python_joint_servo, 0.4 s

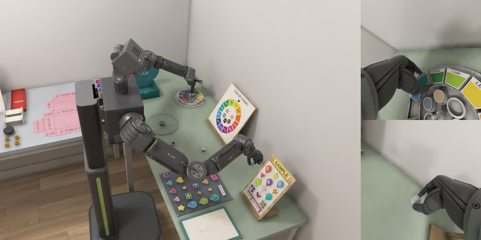R joints 53 33 -46 73 38 -66 28, 669 -246 64, -1 0 -100, 100 0 -1, 9, tips 13 23 104, 13 52 105, 5 38 53, -8 36 47, -19 35 43. L joints 81 58 -106 68 53 -59 90, 583 520 28, 0 1 -100, -49 -87 -1, 16, tips 12 -20 105, 12 -59 105, 5 -38 52, -9 -36 47, -18 -35 43. Torso joints 726. Base. Camera -49 -1219 1265, 24 74 -64, 96 -27 5
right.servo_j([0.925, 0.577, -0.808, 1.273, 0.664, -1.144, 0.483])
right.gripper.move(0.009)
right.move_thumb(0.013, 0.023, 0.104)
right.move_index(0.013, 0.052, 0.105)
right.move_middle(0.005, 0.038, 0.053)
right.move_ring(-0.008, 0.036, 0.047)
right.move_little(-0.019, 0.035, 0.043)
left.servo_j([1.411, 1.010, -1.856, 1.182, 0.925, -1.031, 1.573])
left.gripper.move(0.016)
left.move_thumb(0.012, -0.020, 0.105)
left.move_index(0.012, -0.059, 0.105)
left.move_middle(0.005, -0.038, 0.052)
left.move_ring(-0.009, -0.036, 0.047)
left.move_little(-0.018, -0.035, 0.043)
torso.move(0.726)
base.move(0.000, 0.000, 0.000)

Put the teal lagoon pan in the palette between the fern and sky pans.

right.gripper.move(0.000)
right.move_thumb(0.014, 0.034, 0.101)
right.move_index(0.015, 0.041, 0.102)
right.move_little(-0.018, 0.034, 0.043)
left.servo_j([1.402, 1.006, -1.856, 1.179, 0.921, -1.036, 1.594])
left.gripper.move(0.001)
left.move_thumb(0.013, -0.033, 0.102)
left.move_index(0.014, -0.047, 0.102)
left.move_little(-0.018, -0.035, 0.042)
